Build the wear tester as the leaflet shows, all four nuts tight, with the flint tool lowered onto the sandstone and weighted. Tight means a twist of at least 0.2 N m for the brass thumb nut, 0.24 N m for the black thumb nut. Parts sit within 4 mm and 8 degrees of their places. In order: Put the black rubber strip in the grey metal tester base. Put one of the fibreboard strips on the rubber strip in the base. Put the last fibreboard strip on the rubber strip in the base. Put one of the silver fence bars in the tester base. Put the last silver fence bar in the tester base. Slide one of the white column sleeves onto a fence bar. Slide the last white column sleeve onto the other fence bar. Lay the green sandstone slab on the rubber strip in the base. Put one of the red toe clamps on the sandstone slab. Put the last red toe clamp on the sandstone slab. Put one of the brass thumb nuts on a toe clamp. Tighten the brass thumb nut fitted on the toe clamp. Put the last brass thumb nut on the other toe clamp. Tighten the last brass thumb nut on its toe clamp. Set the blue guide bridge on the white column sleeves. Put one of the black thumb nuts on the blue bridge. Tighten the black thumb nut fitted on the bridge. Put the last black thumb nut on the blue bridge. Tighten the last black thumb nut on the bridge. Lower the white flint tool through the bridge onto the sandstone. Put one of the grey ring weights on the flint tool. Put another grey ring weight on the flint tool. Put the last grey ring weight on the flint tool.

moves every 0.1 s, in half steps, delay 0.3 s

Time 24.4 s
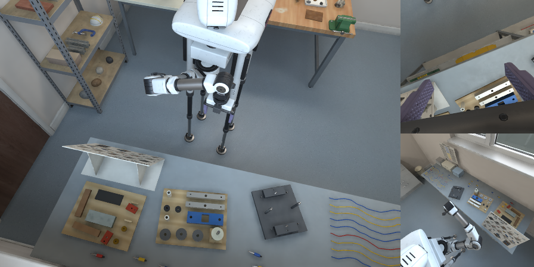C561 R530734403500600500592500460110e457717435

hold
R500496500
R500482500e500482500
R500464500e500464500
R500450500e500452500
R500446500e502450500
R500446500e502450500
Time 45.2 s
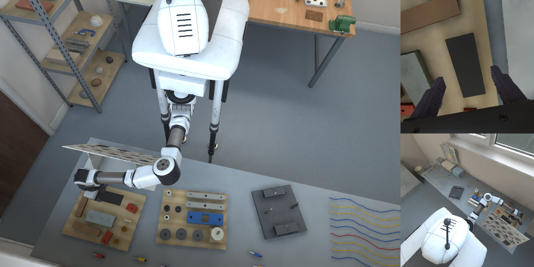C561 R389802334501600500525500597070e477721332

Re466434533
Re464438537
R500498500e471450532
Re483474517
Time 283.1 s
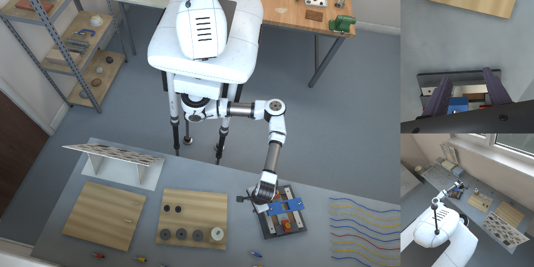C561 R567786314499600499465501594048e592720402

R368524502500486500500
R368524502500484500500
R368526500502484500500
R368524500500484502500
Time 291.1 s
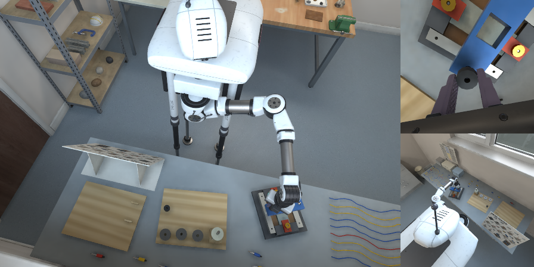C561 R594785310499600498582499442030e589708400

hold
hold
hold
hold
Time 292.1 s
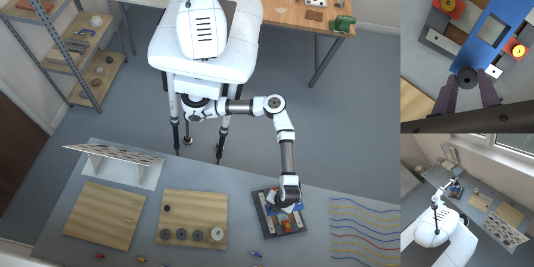C561 R594784310499600498582499442030e589708400

hold
hold
R500502500502500500500
R502504498
R500508498
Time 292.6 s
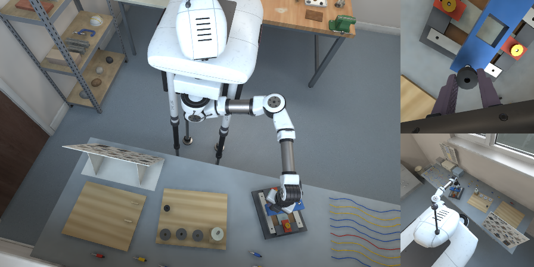C561 R594783310499600498582499442030e589707400

R500510500
R500512500
R500512500
R500512500
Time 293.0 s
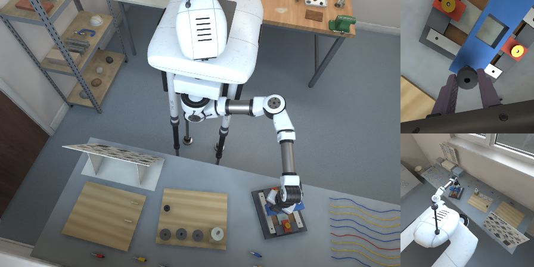C561 R594784310499600499582500442030e589708400

R500512500
R500512500
R500512500
hold
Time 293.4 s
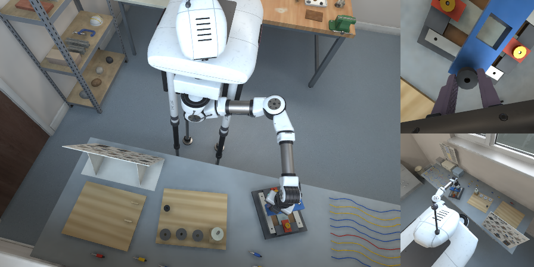C561 R594786310499600499582500442030e589709399

R500500500
hold
hold
hold
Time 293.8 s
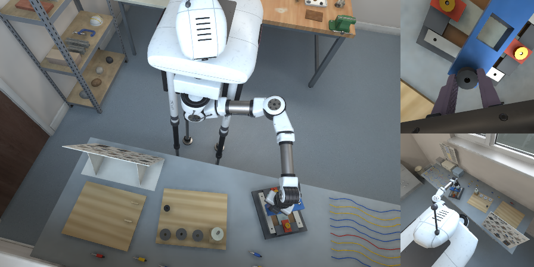C561 R594787310499600499582500442030e589710399

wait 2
R500500500500532500500
R500500500500568500500
R500500500498598500500
R498500500498614500500
R498500500498620500500
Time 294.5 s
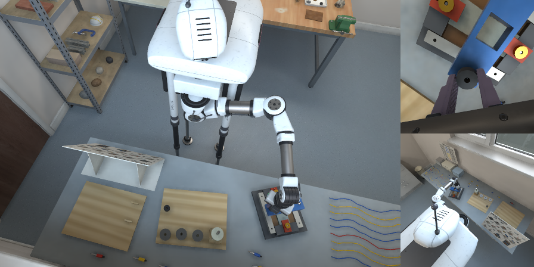C561 R594787310499600499577500436030e589710399

R498500498498622500500
R500500498498622500500
R500500498498622500500
R498500498498622500500
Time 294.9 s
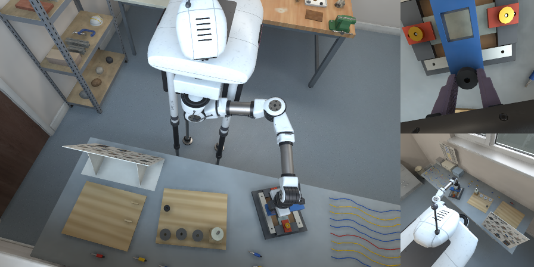C561 R594787310499600499511499401030e591714400

R498500498496624499500
R498500498496624499500
R498500498498622500500
R498500498498622500500
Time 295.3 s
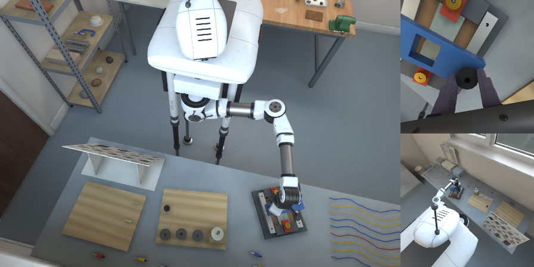C561 R594787310499600500431499428030e592718400

R498500498498622502500
R498500498498622502500
R498500498498622500500
R496500497498624500500
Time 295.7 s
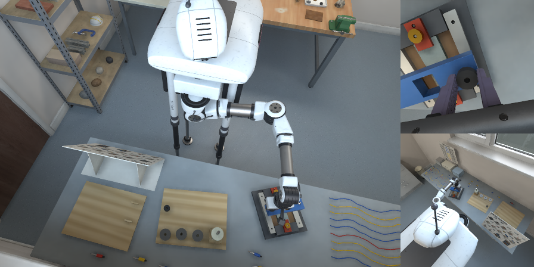C561 R594787310499600499400499507030e592721401

R496500497498624502500
R496502497498622502500
R496502497498622500500
R496502497498622500500
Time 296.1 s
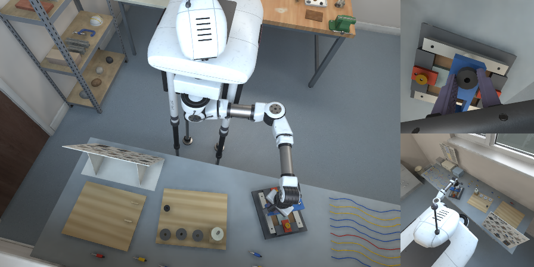C561 R594787310499600499441500581030e593724401

R496502497498624502500
R496502497498624502500
R496502497498620500500
R496502497498606502500
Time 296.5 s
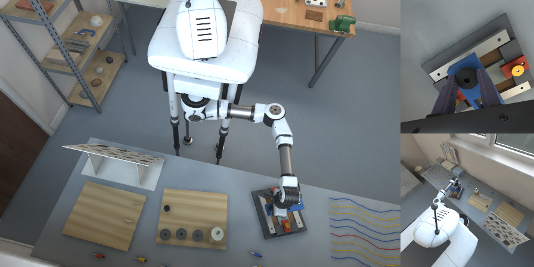C561 R594788310499600499524501597030e593726401

R496502499498588502515
R496502499498548502510
R498502500498506502500e502510502
R498502500500462502500e500506498
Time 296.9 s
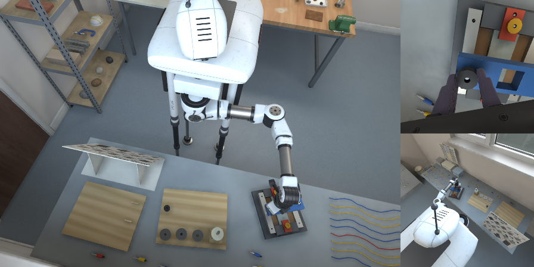C561 R594788310499600499588501547030e593728401

R498502500500428502500
R498500498500402502500
R500498500500386500500
R500500500500378500500
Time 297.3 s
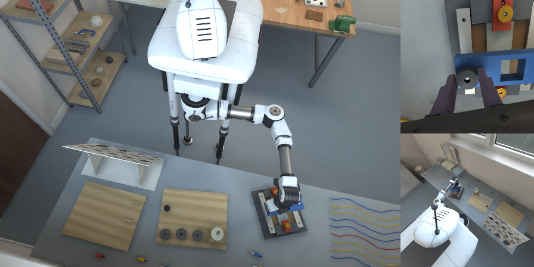C561 R594788310499600499593501537040e594729401

R500500500500376500500
R500500500500376502500
R500500500500376502500
R500500500500376502500
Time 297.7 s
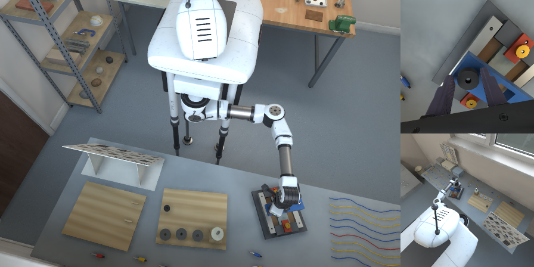C561 R594788310499600499540501591040e593727401

R500500500502376500500
R500500500502376500500
R500500500500376500500e500496500
R500500500500378500500
